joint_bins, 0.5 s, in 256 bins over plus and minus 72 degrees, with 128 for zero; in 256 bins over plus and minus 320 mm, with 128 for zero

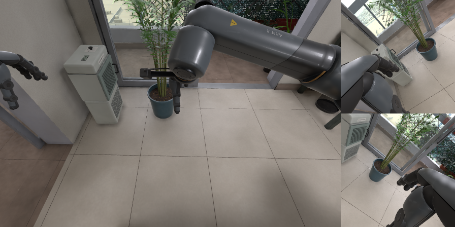R joints 77 53 -55 113 -121 92 -109, 506 -19 973, 0 0 -100, 100 0 0, 96, tips 17 -13 122, 29 106 123, 6 107 125, -18 107 121. L joints 2 66 28 132 69 -97 29, 464 392 1036, 0 0 -100, -100 0 0, 96, tips 17 13 122, 29 -106 123, 6 -107 125, -18 -107 121. Torso joints 563. Base. Head 0 49. Camera 131 0 1315, 66 0 -75, 0 -100 0

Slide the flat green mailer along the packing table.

128 128 128 128 128 128 128 255 128 128 128 128 128 128 128 128 128 128 128 128 128 128 128 128 128 128 128 255 128 128 128 128 128 128 128 128 128 128 128 128 128 154 128 125 128 128
